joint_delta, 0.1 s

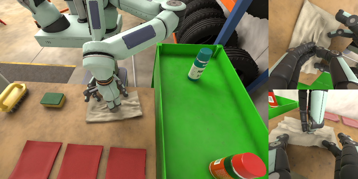R joints -85 83 -31 109 66 -43 101, 530 261 825, 87 22 -43, 29 -95 10, 136, tips 0 -92 176, 15 91 178, -15 41 178. L joints 54 73 79 102 132 -111 -59, 571 292 832, -7 -5 -100, -78 -61 8, 0, tips 0 7 176, 15 -5 179, -15 -4 178. Torso joints 491. Camera 872 433 1345, -60 -6 -80, -8 100 -2

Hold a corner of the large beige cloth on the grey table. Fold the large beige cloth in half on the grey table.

R498505499496505507488483t500500500i500500499m500486500 L492488501489515497496500t500472483i500524487m500522489
